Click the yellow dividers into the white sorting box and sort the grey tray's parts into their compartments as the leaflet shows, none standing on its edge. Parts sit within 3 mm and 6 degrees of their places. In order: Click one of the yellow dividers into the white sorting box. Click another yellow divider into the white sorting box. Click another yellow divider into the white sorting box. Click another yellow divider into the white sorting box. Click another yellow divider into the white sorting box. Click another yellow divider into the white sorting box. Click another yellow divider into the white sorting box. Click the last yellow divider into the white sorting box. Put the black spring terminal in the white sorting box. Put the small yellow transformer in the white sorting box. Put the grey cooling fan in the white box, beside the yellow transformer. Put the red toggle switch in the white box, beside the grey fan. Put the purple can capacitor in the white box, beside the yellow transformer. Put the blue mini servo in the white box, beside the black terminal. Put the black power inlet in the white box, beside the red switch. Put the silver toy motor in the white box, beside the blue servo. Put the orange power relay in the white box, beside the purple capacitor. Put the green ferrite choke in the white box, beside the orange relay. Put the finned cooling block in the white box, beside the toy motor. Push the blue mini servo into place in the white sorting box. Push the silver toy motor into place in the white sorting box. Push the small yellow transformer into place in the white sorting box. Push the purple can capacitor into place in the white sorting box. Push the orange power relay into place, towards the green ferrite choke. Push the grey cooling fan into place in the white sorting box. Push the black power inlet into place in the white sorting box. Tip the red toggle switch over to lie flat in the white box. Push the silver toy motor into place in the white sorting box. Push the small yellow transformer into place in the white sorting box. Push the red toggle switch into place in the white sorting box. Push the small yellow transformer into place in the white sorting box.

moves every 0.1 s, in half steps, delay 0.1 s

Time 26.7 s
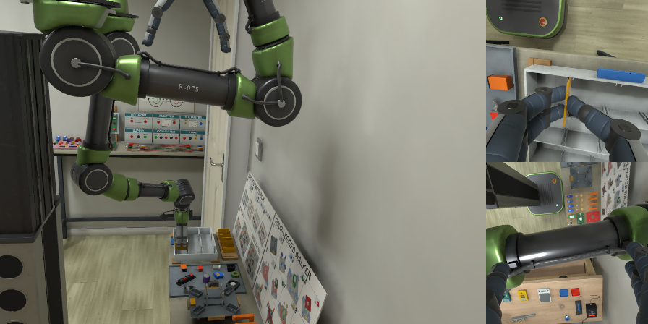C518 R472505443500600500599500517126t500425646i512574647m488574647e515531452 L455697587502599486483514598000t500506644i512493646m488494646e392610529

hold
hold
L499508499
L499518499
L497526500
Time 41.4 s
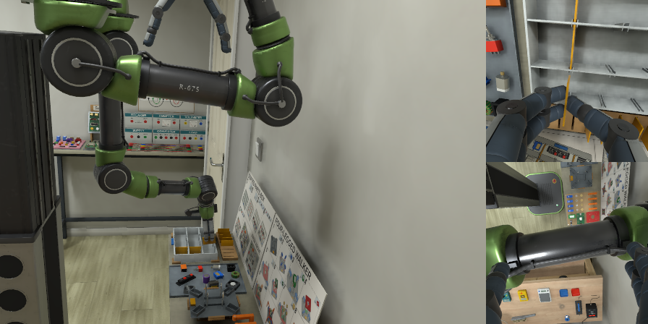C518 R472505443500600500599500517126t500425646i512574647m488574647e515531452 L481691592513599492485510598000t500506645i512493646m488493646e404611538

L496502499503498500500
L496508499506496500500
L497510500
L499510499
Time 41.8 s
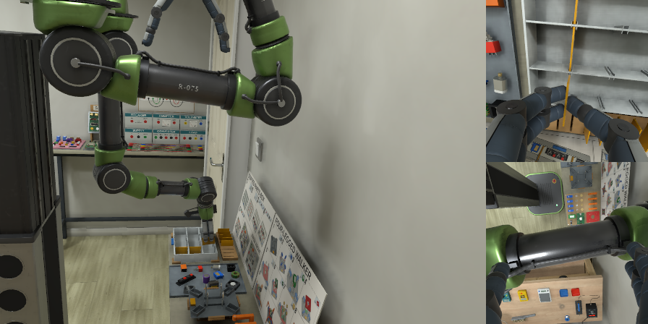C518 R472505443500600500599500517126t500425646i512574647m488574647e515531452 L481692592513599495483507598000t500506645i512493646m488493646e403611538

L497506500500498500500t500478487
L493506499
L496504499499498504500
L499506499499500507500
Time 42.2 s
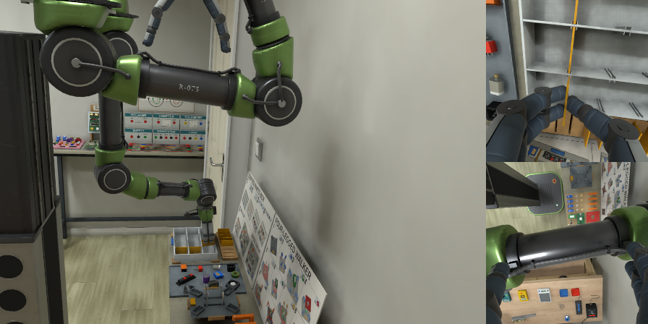C518 R472505443500600500599500517126t500425646i512574647m488574647e515531452 L481693592513599495482507598000t500506645i512493646m488493646e404611538

L501508499499500513500
L503512500497500514500
L503512500497500514500
L503512500497500511500
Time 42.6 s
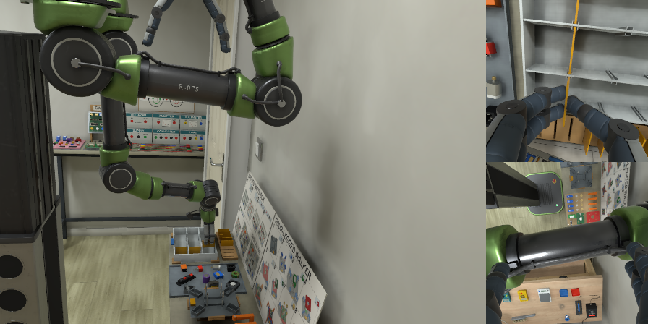C518 R472505443500600500599500517126t500425646i512574647m488574647e515531452 L481695592505600493482507598000t500506645i512493646m488493646e409611541

L501508501499500507500
hold
hold
L499498499501500501500
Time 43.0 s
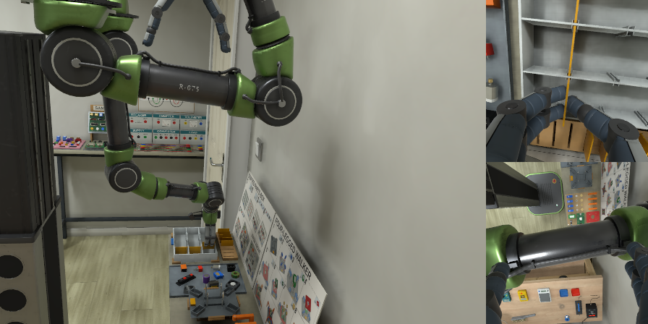C518 R472505443500600500599500517126t500425646i512574647m488574647e515531452 L482697592501600493482508598000t500506645i512493646m488493646e411611542

hold
hold
L499508501
L499518501
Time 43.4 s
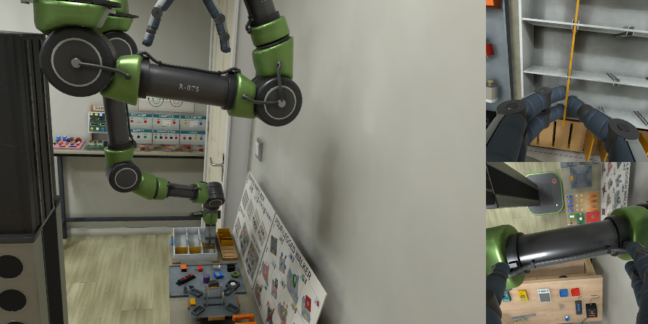C518 R472505443500600500599500517126t500425646i512574647m488574647e515531452 L482697592501600493482507598000t500506645i512493646m488493646e411611542

L497526500
L497526500t500479488i500520490m500520490
L497524500
L499518499
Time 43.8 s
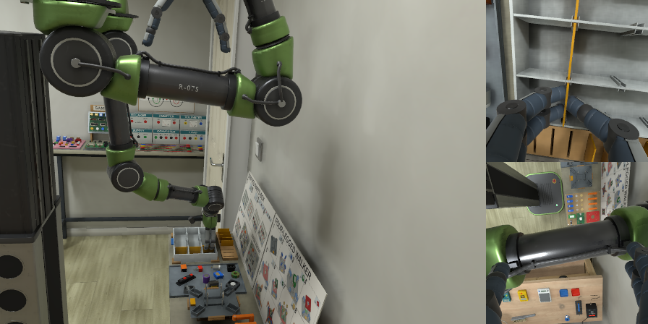C518 R472505443500600500599500517126t500425646i512574647m488574647e515531452 L482702592501600493482507598000t500506645i512493646m488493646e413611543

L497514500
L497516500
hold
Lt500484492i500515493m500515493
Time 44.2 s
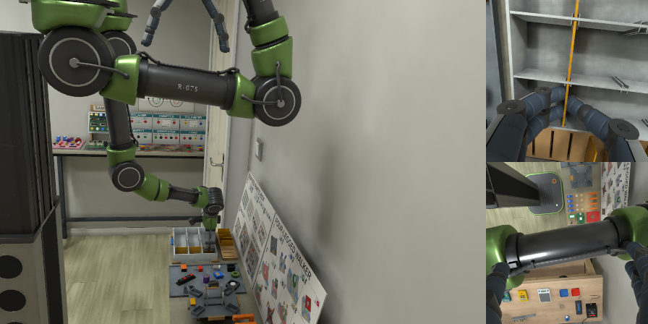C518 R471505442500600500599500517126t500425646i512574647m488574647e515531452 L482702592501600493482507598000t500505644i512493646m488493646e414611543

L497506500t500494498i500505498m500505498
L497500500t500501500i500499500m500499500
L497498500t500502500i500498500m500498500
L497492500t500503500i500497500m500497500
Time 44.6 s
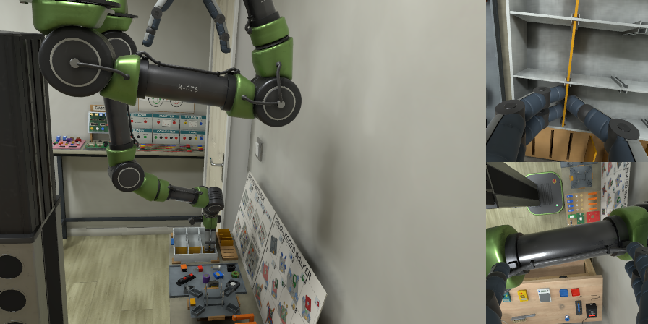C518 R472506443500600500599500517126t500425646i512574647m488574647e515531452 L482702592501600493482507598000t500507645i512491647m488490647e413611543

L497476500t500504500i500497500m500497500
L503460503t500506500i500496500m500496500
L526458517503500500500
L554466534506502500500i500499500m500499500
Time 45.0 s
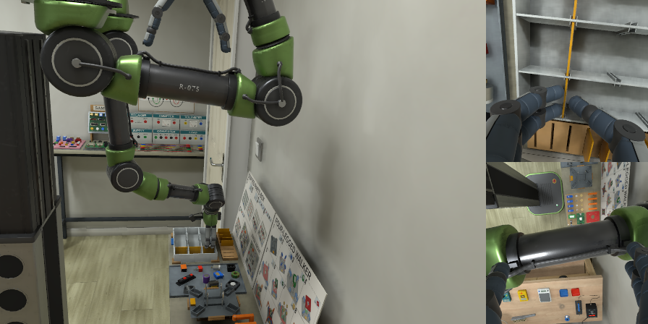C518 R471505443500600500599500517126t500425646i512574647m488574647e515531452 L483697593501600494481506598009t500513645i512487647m488487647e413611543

L577480548508502500500t500502501
L582490553508502500500
L570496546507500501500
L551496534506500500500
